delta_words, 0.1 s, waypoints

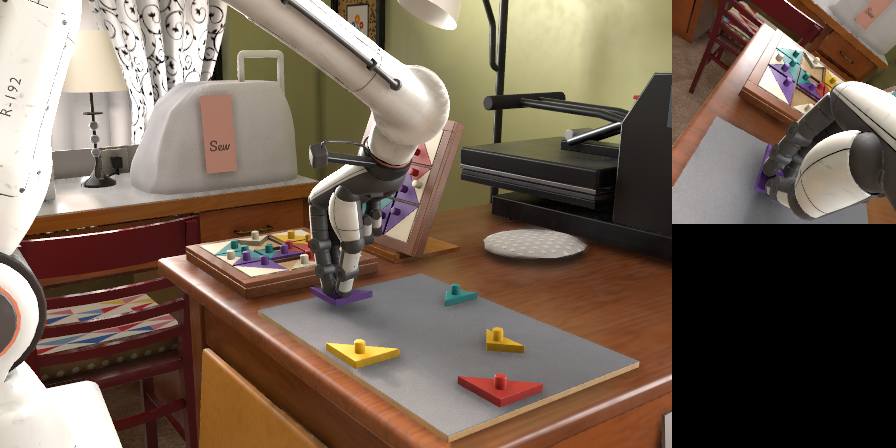R 3 320 946, -1 100 3, -46 -3 89, 0, tips 21 53 177, 34 72 178, 8 77 177, -14 57 85, -30 57 77. Camera 371, 0 24 97, 100 0 0

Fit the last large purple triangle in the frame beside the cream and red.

R left 2 up 23 away 4 cw 1 close 1t501509497i499496498m500497499r500501497l500501498
